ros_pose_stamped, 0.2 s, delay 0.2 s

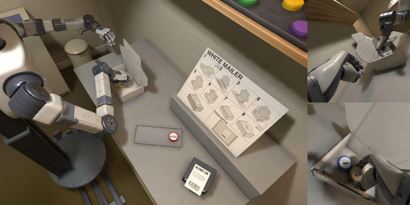R 493 1 26, 0 0 -100, 100 -4 0, 45, tips 15 14 124, 24 75 125, 6 74 125, -10 42 56, -22 42 51. L 568 239 134, 19 -61 -77, -23 73 -64, 3, tips 15 -38 124, 23 -56 125, 7 -56 125, -10 -40 66, -22 -39 59. Base. Camera 192 -782 997, 33 46 -82, 82 -57 0
right_pose: {position: {x: 0.4933, y: 0.0005, z: 0.0259}, orientation: {x: -0.722, y: -0.691, z: 0.002, w: 0.001}}
right_gripper: {position: 0.0453}
right_thumb: {thumb_x: 0.0149, thumb_y: 0.0141, thumb_z: 0.1244}
right_index: {index_x: 0.0237, index_y: 0.0746, index_z: 0.1252}
right_middle: {middle_x: 0.0064, middle_y: 0.0742, middle_z: 0.1248}
right_ring: {ring_x: -0.0099, ring_y: 0.0423, ring_z: 0.0560}
right_little: {little_x: -0.0218, little_y: 0.0420, little_z: 0.0511}
left_pose: {position: {x: 0.5679, y: 0.2390, z: 0.1338}, orientation: {x: -0.142, y: 0.929, z: -0.337, w: 0.050}}
left_gripper: {position: 0.0033}
left_thumb: {thumb_x: 0.0152, thumb_y: -0.0375, thumb_z: 0.1245}
left_index: {index_x: 0.0233, index_y: -0.0555, index_z: 0.1249}
left_middle: {middle_x: 0.0066, middle_y: -0.0561, middle_z: 0.1254}
left_ring: {ring_x: -0.0097, ring_y: -0.0401, ring_z: 0.0665}
left_little: {little_x: -0.0215, little_y: -0.0392, little_z: 0.0594}
base: {forward: 0.0000, left: 0.0000, turn_left: 0.000}

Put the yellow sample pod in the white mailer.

right_pose: {position: {x: 0.4933, y: -0.0001, z: 0.0165}, orientation: {x: -0.722, y: -0.692, z: 0.000, w: 0.001}}
right_gripper: {position: 0.0306}
right_thumb: {thumb_x: 0.0160, thumb_y: 0.0293, thumb_z: 0.1225}
right_index: {index_x: 0.0228, index_y: 0.0670, index_z: 0.1241}
right_middle: {middle_x: 0.0063, middle_y: 0.0667, middle_z: 0.1229}
right_ring: {ring_x: -0.0104, ring_y: 0.0418, ring_z: 0.0566}
right_little: {little_x: -0.0211, little_y: 0.0412, little_z: 0.0517}
left_pose: {position: {x: 0.5679, y: 0.2394, z: 0.1338}, orientation: {x: -0.142, y: 0.929, z: -0.337, w: 0.050}}
left_gripper: {position: 0.0036}
left_thumb: {thumb_x: 0.0152, thumb_y: -0.0375, thumb_z: 0.1238}
left_index: {index_x: 0.0234, index_y: -0.0556, index_z: 0.1249}
left_middle: {middle_x: 0.0065, middle_y: -0.0557, middle_z: 0.1247}
left_ring: {ring_x: -0.0098, ring_y: -0.0400, ring_z: 0.0665}
left_little: {little_x: -0.0209, little_y: -0.0393, little_z: 0.0590}
base: {forward: 0.0000, left: 0.0002, turn_left: 0.000}
